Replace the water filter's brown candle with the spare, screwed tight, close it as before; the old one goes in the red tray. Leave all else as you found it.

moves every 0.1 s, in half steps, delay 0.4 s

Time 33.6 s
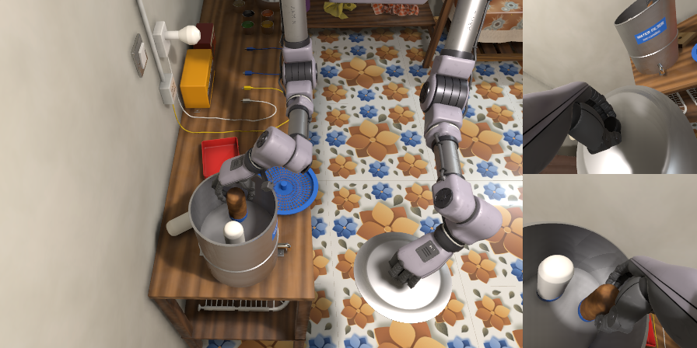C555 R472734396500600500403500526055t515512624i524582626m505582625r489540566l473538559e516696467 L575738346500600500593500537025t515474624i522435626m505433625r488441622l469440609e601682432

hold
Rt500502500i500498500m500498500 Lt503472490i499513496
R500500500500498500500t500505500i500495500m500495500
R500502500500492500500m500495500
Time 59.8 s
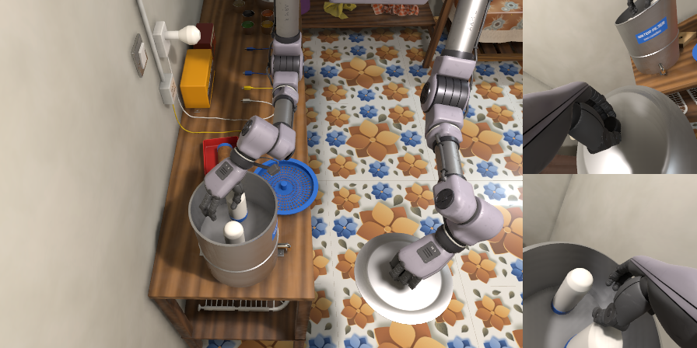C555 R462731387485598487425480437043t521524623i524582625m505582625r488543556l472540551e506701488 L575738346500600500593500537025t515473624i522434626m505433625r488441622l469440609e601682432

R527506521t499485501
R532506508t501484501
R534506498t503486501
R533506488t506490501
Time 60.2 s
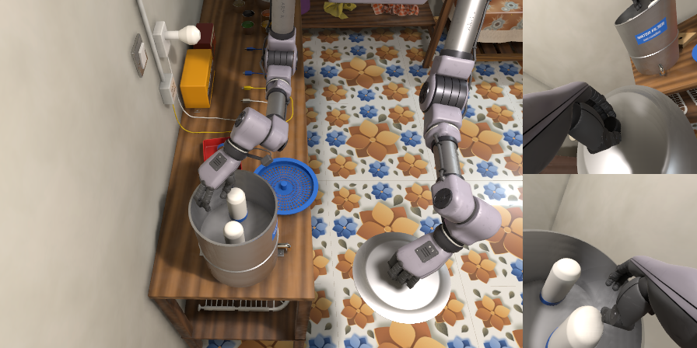C555 R461732394484598487425480437043t509523623i524582625m505582625r488543556l472540551e506701495 L575738346500600500593500537025t515473624i522434626m505433625r488441622l469440609e601682432

R527508479t509496501
R517506471t512501502
R508508464t514505502
R494508462t516509502
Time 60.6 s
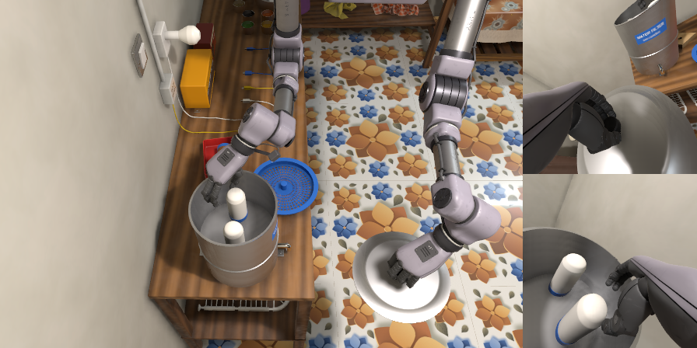C555 R467732396485598488426480436060t503507623i524582625m505582625r488543556l472540551e512701495 L575738347500600500593500537025t515473624i522434626m505433625r488441622l469440609e601682432

R480506467t512514501
R467502480t505517500
R462502494t498518500
R462502508t494514499
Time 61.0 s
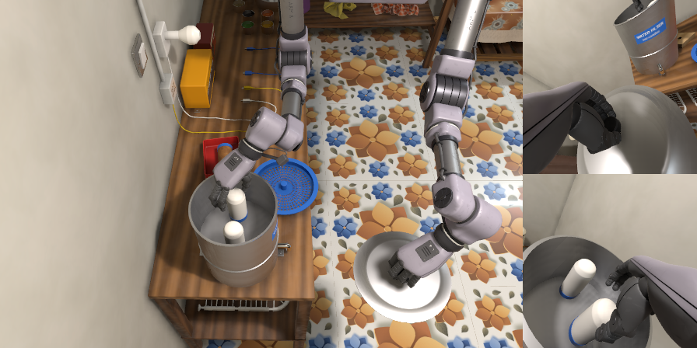C555 R470732390486598488425482436069t515497624i524582625m505582625r488543556l472540551e514701489 L575738347500600500593500537025t515473624i522434626m505433625r488441622l469440609e601682432

R467502522t490508500
R480504533t489501500
R492506540t489494501
R508508538t491487501
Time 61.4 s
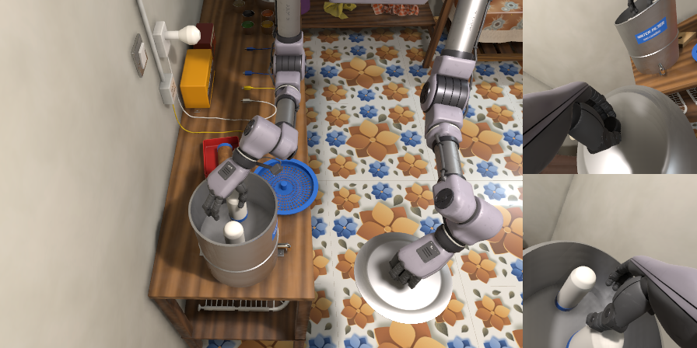C555 R464732386485598487425480437052t528515624i524582625m505582625r488543556l472540551e507701487 L575738346500600500593500537025t515473624i522434626m505433625r488441622l469440609e601682432

R520510533t493483501
R531510522t496480501
R536510510t500479501
R536510498t503480501
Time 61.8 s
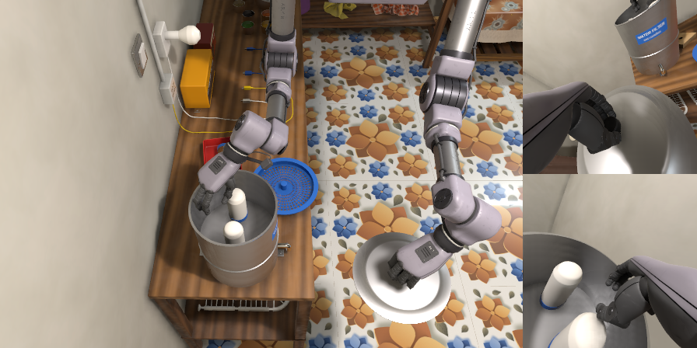C555 R460732392484598487425480437039t518528623i524582625m505582625r488543556l472540551e505701494 L574738346500600500593500537025t515473624i522434626m505433625r488441622l469440609e601682432

R537510488t506485501
R529508479t509493501
R517506473t512499501
R504504466t511504501
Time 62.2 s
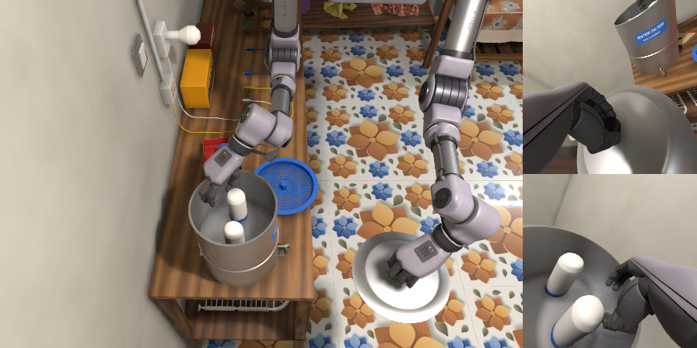C555 R465732396484598487426480436055t505512623i524582625m505582625r488543556l472540551e510701496 L574738347500600500593500537025t515473624i522434626m505433625r488441622l469440609e601682432

R498504464t509508501
R506502460t504512501
R518500465t501514500
R526500495t498511500
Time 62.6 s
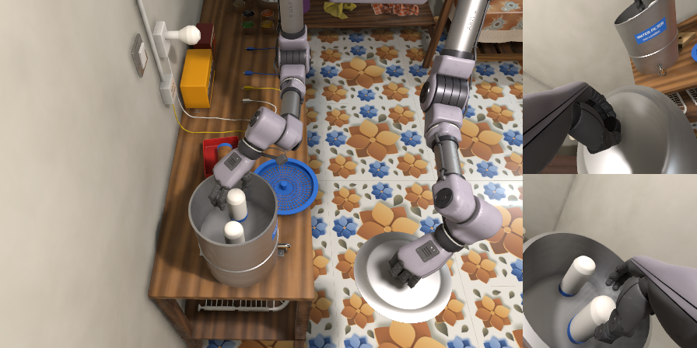C555 R470733392485598488426481436069t514498624i524582625m505582625r488543556l472540551e514701491 L575738347500600500593500537025t515473624i522434626m505433625r488441622l469440609e601682432

R525502531502498498500t496504500r500498504l500498504
R501512558515488485500t495501500r500499505l501498505
R479516563527470471500r500500506l501498506
R476508541523434479500r500499506l500499504
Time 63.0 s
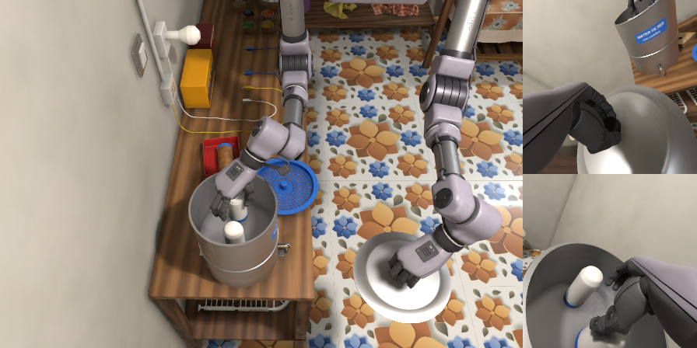C555 R472733385485598487425480436057t520510624i524582625m505582625r488543556l472540551e517700486 L575738346500600500593500537025t515473624i522434626m505433625r488441622l469440609e601682432

R491502514510406492500l500500503
R500500500502408498500r500498504l500500502
R500498496500428500500
R498498496498458500500r500500501
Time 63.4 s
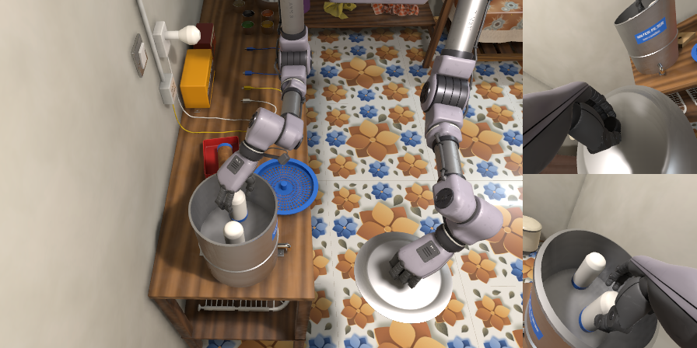C555 R472735397499600498436498423055t515512624i524582625m505582625r488542561l473538557e505701496 L575738346500600500593500537025t515473624i522434626m505433625r488441622l469440609e601682432

hold
R500500500500498498500
hold
hold
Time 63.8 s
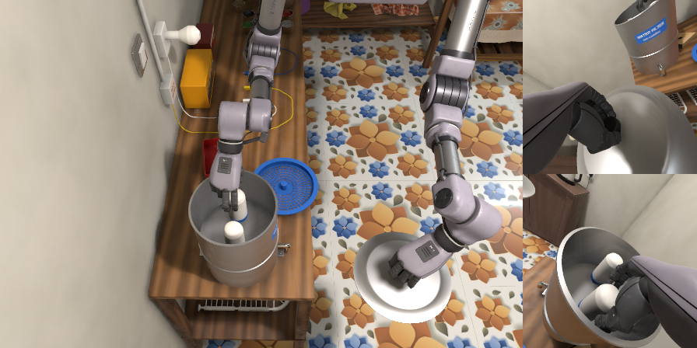C555 R472735397499600501490500400055t515512624i524582625m505582625r489540566l473538559e488698500 L575738346500600500593500537025t515473624i522434626m505433625r488441622l469440609e601682432

R500500498500502500500t500502500i500498500m500498500
R500502498500504500500t500505500i500495500m500495500
R500500500500506500500t500509500i499492500m500491500
R500500500500508500500t500510500i499490500m500495500
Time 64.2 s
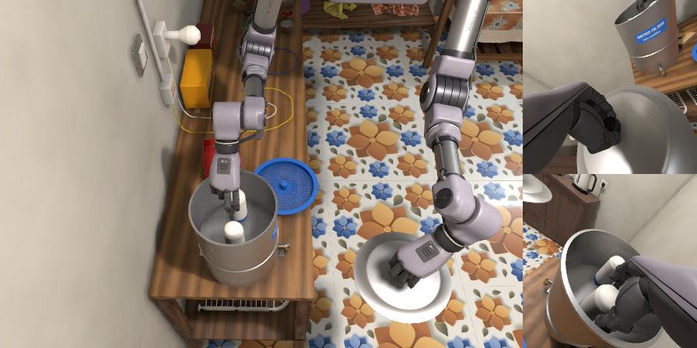C555 R472735397500600500493500400055t515512624i524582625m505582625r489540566l473538559e487698500 L575738346500600500593500537025t515473624i522434626m505433625r488441622l469440609e601682432

R500500500500514500500t501500500i500499500m500499500
R500500500500524500500t502515498i499493499m500493498r500500499l500500499
R500500500500538500500t504531492i499486497m500485495r500500497l500500497
R502500500500552500500t505541486i498479495m500480493
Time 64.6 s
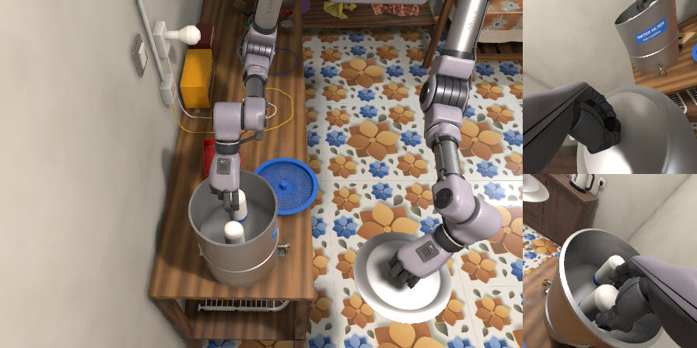C555 R472735397500600500490500401047t515516624i523578626m505577626r489540566l473538559e488698500 L575738346500600500593500537025t515473624i522434626m505433625r488441622l469440609e601682432

R502500498500556502500r500500497
R500500498500556502500t508541486i498477495m500478493r500500497l500500498
R498500498500558500500l500500498
R498500498502556500500t511540486r500500497l500500498
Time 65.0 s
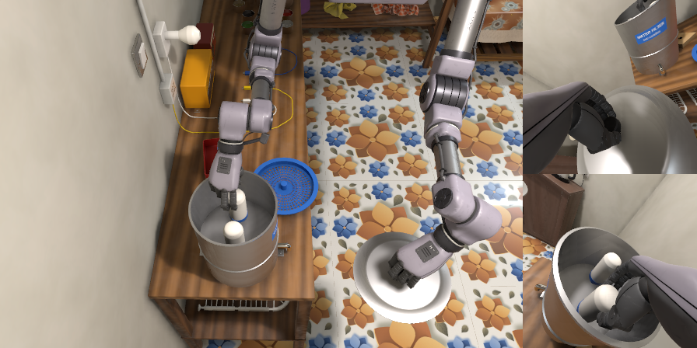C555 R472735397501600500467500405044t513518624i523577626m505576625r489540564l473538558e498700498 L575738346500600500593500537025t515473624i522434626m505433625r488441622l469440609e601682432

R498500500502544502500t512541485m500479493r500501497l500500498
R498500500500498500500t516540486i498481495m500480493l500501498
Rt520540486r500501498l500501498
hold
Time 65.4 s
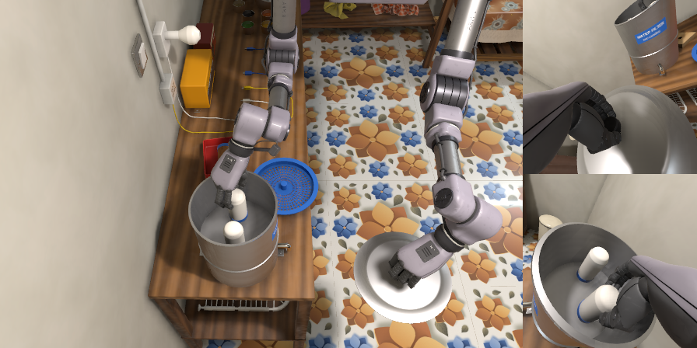C555 R472735397501600500432500426043t508518624i523576625m505576625r489540561l473538555e509701492 L575738346500600500593500537025t515473624i522434626m505433625r488441622l469440609e601682432

Rt517540486i498480495r500501498l500501498
hold
Rt515537489i498482496m500482494r500501499
R500500500500504500500t508517497i499492499m500492498l500500501
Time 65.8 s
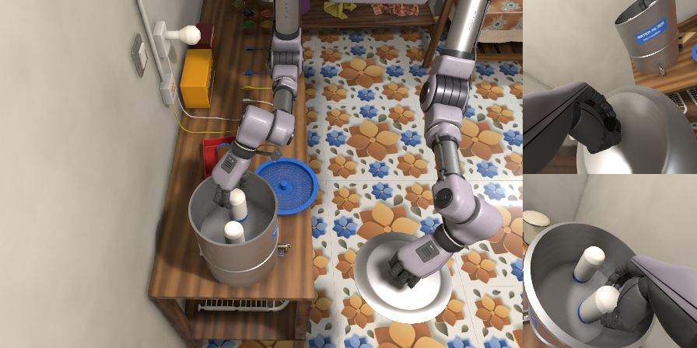C555 R472735397501600500431500428043t508518624i523576625m505576625r488541558l473538553e508701492 L575738347500600500593500537025t515473624i522434626m505433625r488441622l469440609e601682432

R500498500500502500500t499500500i500501500m500500501r500499501
R498492500t500499500m500501500r500499501
R498482500500506500500i500501500
R502458504t501500500m500500499
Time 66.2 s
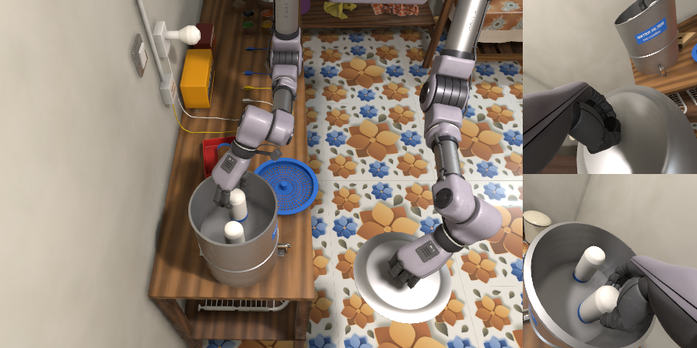C555 R472735397501600500431501427043t508517624i523576625m505576625r488542556l472539551e508701492 L575738346500600500593500537025t515473624i522435626m505433625r488441622l469440609e601682432

R506434510500500500500t500499500i500501500m500502500
R516426537500490500500t503495500i500505500m500506500r500499504l500499503 Li500513496m499514494
R531430572498480500500t504496500m500505500r500499505l500499504 Li500513496m499514494
R543458600498472500500t505498500i500502500m500502500r500499506l500499505 Li500513496m499514494
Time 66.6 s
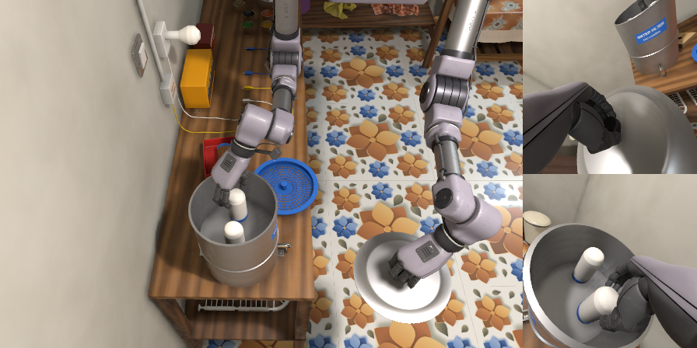C555 R472732397501600500430500429046t508516624i523577625m505577625r488541557l472539552e509701492 L575738346500600500593500537025t515473624i522434626m505433625r488441622l469440609e601682432

R551486611498466500500t504501500m500499500r500500505l500499504
R551526603500462500500i500499500r500500504
R550562589500462500500i500499500l500500502
R547588570502464500500
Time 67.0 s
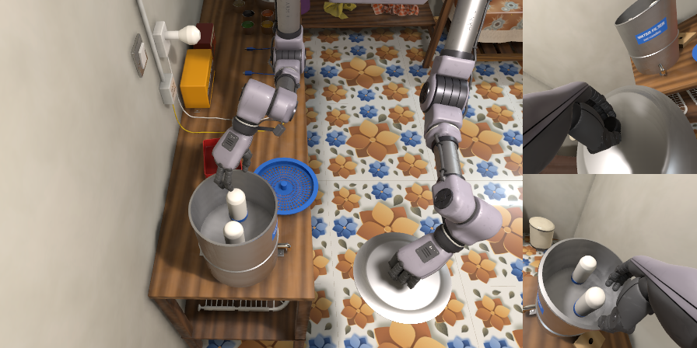C555 R477717407501600498437499422055t511512624i524582626m505582625r489540561l473538555e514700503 L575738346500600500593500537025t515473624i522435626m505433625r488441622l469440609e601682432

R543606554502466500500
R538616540502468500500
R534618532500472498500
R535618528500474498500
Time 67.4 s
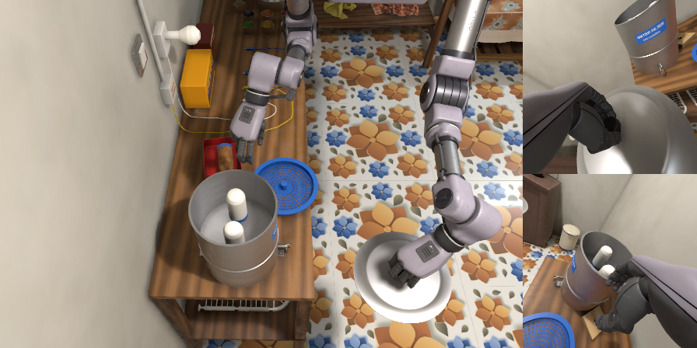C555 R487725428501600498461498408053t514513624i524581626m505581625r489540566l473538559e524692528 L575738346500600500593500537025t515473624i522435626m505433625r488441622l469440609e601682432

R537622528500474500500 Li500513496m499514494
R537618526500476502500 Li500513496m499514494
R535614524500478502500 Li500513496m499514494
R529598519500482500500 Li500513496m499514494
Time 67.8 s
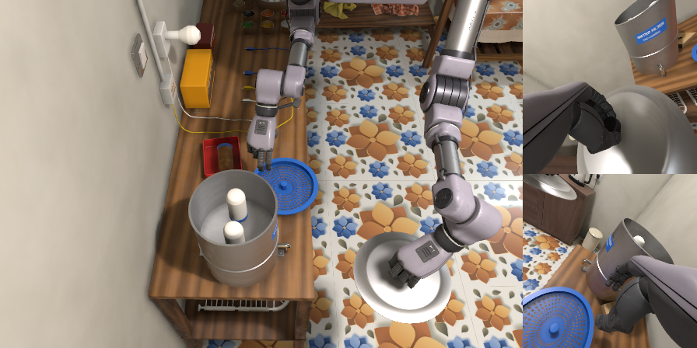C555 R496750436501600499483500401053t514513624i524581626m505581625r489540566l473538559e523688536 L575738346500600500593500537025t515473624i522435626m505433625r488441622l469440609e601682432

R521572513500488500500 Li500513496m499514494
R512540507500492500500 Li500513496m499514494
R506518502 Li500513496m499514494
Li500513496m499514494
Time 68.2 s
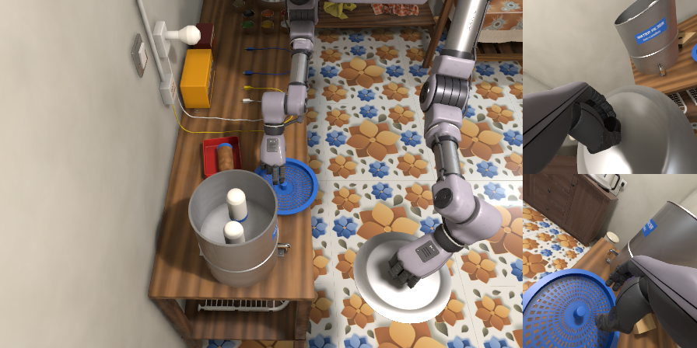C555 R503775442500600500500500400053t514513624i524580626m505581625r489540566l473538559e522690534 L575738346500600500593500537025t515473624i522435626m505433625r488441622l469440609e601682432

R500500500 Li500513496m499514494
Li500513496m499514494
Li500513496m499514494
R500500500t501501500i500499500m500499500 Lt504475491i500513496m499514494
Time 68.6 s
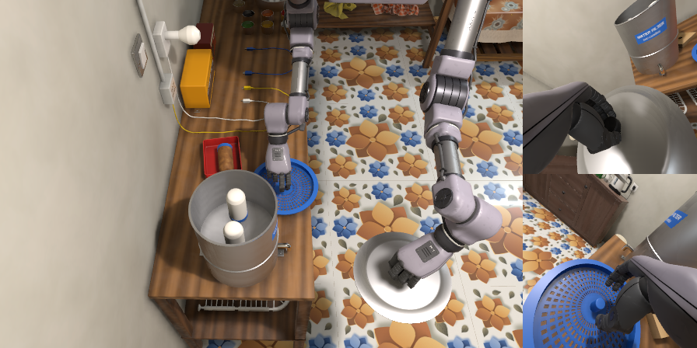C555 R506783443500600500505500400053t514513624i524580626m505581625r489540566l473538559e522691532 L575738346500600500593500537025t515473624i522435626m505433625r488441622l469440609e601682432

R500512500t501504500i500496500m500496500
R502530500t500508500i499493500m500492500
R502538498t500510500i499490500m500490500
R502536498t500511500i499489500m500489500
R500522500t500510500i499489500m500489500
R500508502t500509500i499489500m500489500
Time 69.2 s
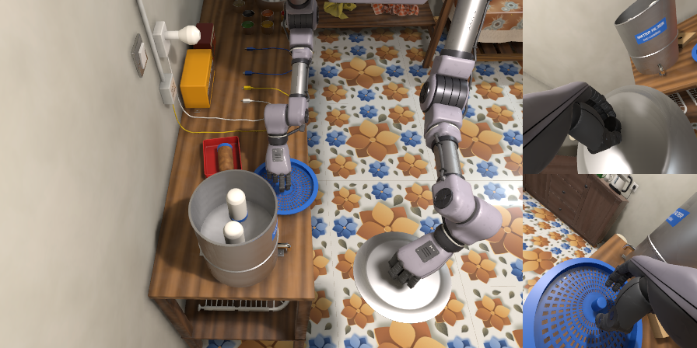C555 R506786444500600500505500400045t515516624i523577626m505577625r489540566l473538559e521691531 L575738346500600500593500537025t516474624i522434626m505433625r488441622l469440609e601682432

R500502500t500509500i499494500m500495500
Rt500503501i500495500m500495500 Lt502474491i500513496m499514494
Rt501508498i500494498m500495498
Rt503522491i499486495m500488494r500500497l500500498
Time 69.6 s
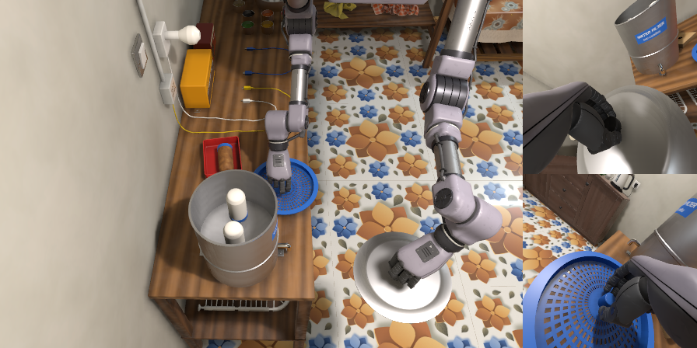C555 R506791444500600500505500400020t515529624i522564626m505563625r489540566l473538559e521693528 L575738346500600500593500537024t516474624i522434626m505433625r488441622l469440609e601682432

Rt504534483i499482492m500484491
Rr500500497l500500497
Rt505535483i499482492m500484492r500500497
Rt505535483i498481492m500484491l500500498
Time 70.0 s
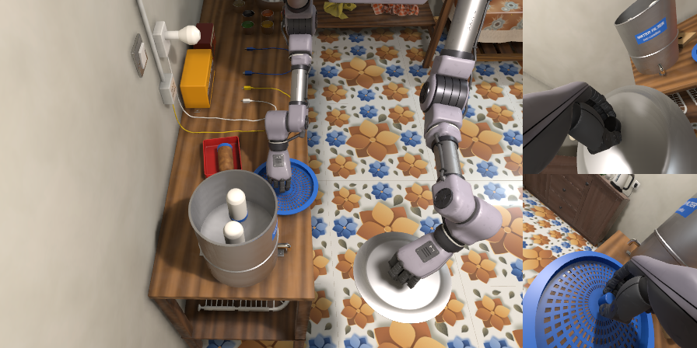C555 R506791444500600500505500400014t515530624i522560626m505560625r489540565l473538559e521693528 L575738346500600500593500537024t516473624i522434626m505433625r488441622l469440609e601682432

R500490500r500500497l500500498
R500462500t505534484i499482492m500484492r500501497l500500498
R494430502t504532485m500485492l500500498
R480400507502504500500t504531486i499483493r500501497l500501498
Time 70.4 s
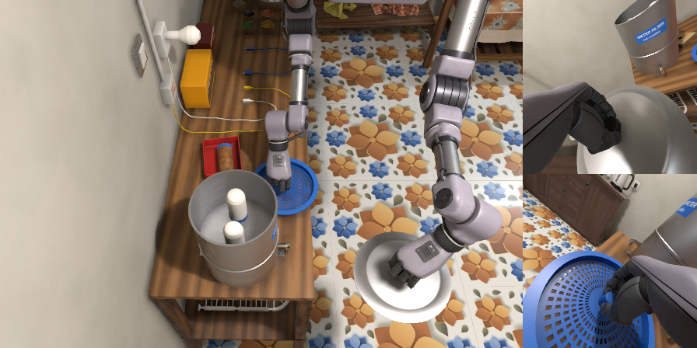C555 R506791443500600500505500400013t515532624i522560625m505560625r489540561l473538556e521693528 L575738346500600500593500537024t516473624i522434626m505433625r488441622l469440609e601682432

R463382512502508500500
R449380518502512500500t504530487m500486493r500501498l500501498
R439386521500514500500 Lt502475492i500513496m499514494
R431390521500514500500
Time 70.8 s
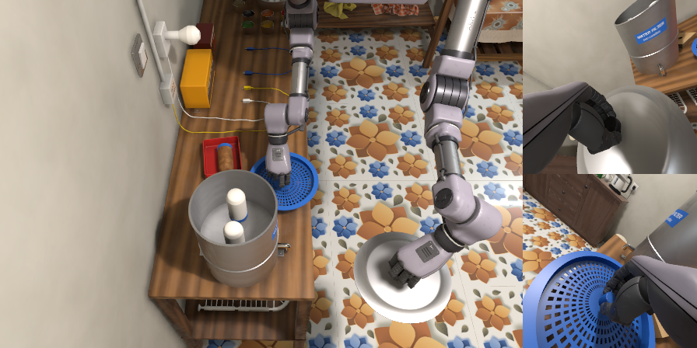C555 R504778444500600500504500400013t515532623i522560625m505560625r488541558l473538553e522689535 L575738346500600500593500537024t516473624i522434626m505433625r488441622l469440609e601682432

R427390518498516500500t504529487i499484493r500501500l500501499
R427392514498516500500
R429394509498516500500
R438408495496514502500t504531486i499483493
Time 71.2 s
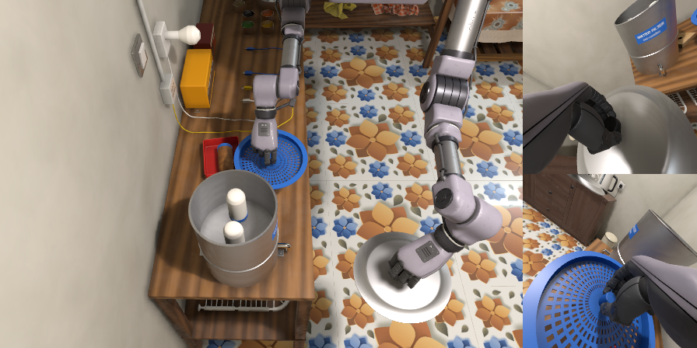C555 R492752449500600501494501400013t515532623i522560625m505560625r488542556l473539552e511682548 L575738346500600500593500537025t515474624i522435626m505433625r488441622l469440609e601682432

R449422485496514502500m500485492
R461438476496512500500
R467454470498508500500
R472462463498508500500
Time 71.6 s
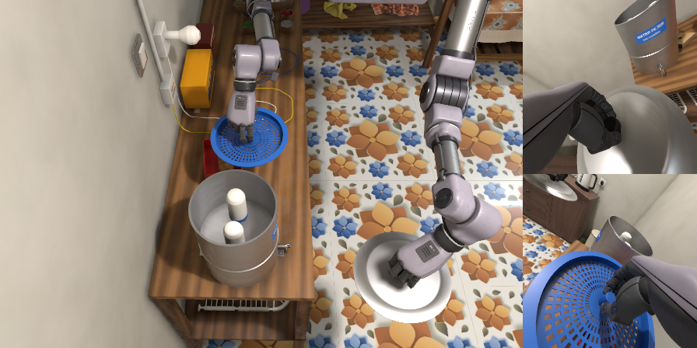C555 R477730450500600499483499401013t515532623i522560625m505560625r488543556l472540551e479668555 L575738346500600500593500537025t515474624i522435626m505433625r488441622l469440609e601682432

R473466437500510500500
R474472409500510500500
R491482399502506500500
R497492400504502500500
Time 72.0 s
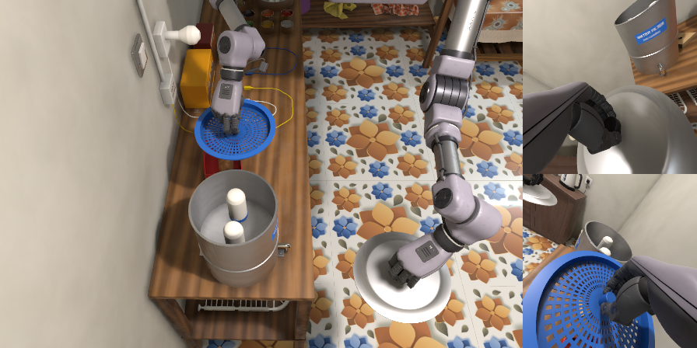C555 R470719444499600497476497403013t515532623i522560625m505560625r488543556l472540551e445648542 L575738346500600500593500537025t515474624i522435626m505433625r488441622l469440609e601682432

R505496390
R510498374502500500500
R519500367502498500500
R525498367500494500500
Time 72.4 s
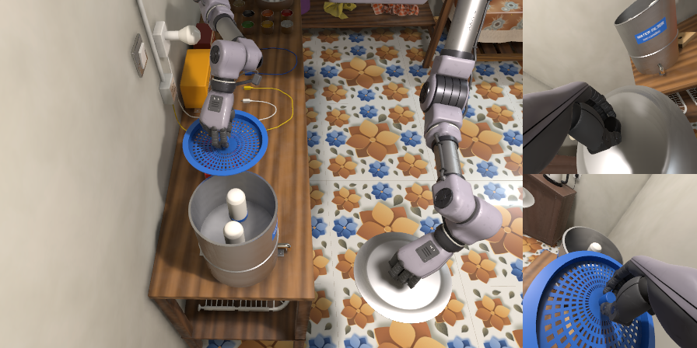C555 R466715424499600499471499404013t515532623i522560625m505560625r488543556l472540551e459676529 L575738346500600500593500537025t515474624i522435626m505433625r488441622l469440609e601682432

R524504387500494500500
R520512411500494500500
R513524449
R505534482
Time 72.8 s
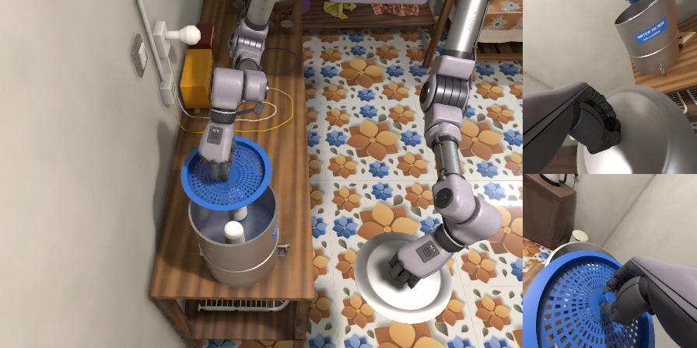C555 R469715397500600500473500404013t515532623i522560625m505560625r488543556l472540551e485698495 L575738346500600500593500537025t515474624i522435626m505433625r488441622l469440609e601682432

R500538500
R500534502
R500520500
R500508500
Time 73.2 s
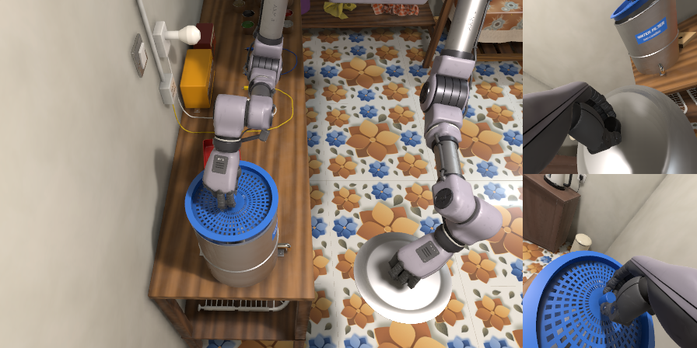C555 R472719384500600501476501403013t515532623i522560625m505560625r488543556l472540551e493699482 L575738346500600500593500537025t515474624i522435626m505433625r488441622l469440609e601682432

hold
Rt505532485
Rt504528488i499484494m500486493
R500500500500498500500t502514496i499493498m500494498 L492488500500508500500
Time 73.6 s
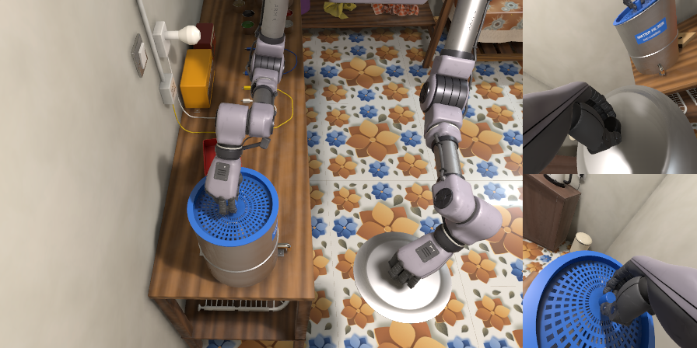C555 R472724384500600500476500403013t515532623i522560625m505560625r488543556l472540551e494699483 L575738346500600500593500537025t515474624i522435626m505433625r488441622l469440609e601682432

R500500500500496500500t499500500i500501500m500500501 L482472499500520500500
R498500498500498500500t500499500m500501500 L468450498500532500500
R498498498500502500500 L458434500500544500500
R500482500500504500500t500500499i500500499m500501499 L454426502500552500500
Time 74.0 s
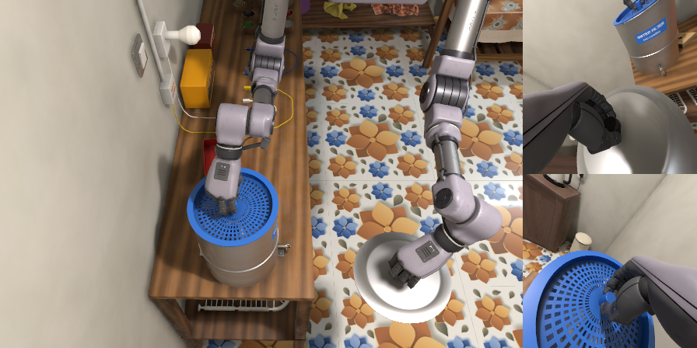C555 R472725384500600500476500403013t515532624i522561625m505560625r488543556l472540551e494699484 L574738347500600500594500535025t515474624i522435626m505433625r488441622l469440609e601681431

R502458502t500499500i500502500m500502500 L452422504500554500500
R517452513t500496500i501506500m500506500r500499501l500499501 L452420504500552500500
R536464532t500492500i501510500m500511500r500499505l500499504 L456428504502548500500
R550480544t500490500i501511500m500512500r500499505 L466440506502540500500
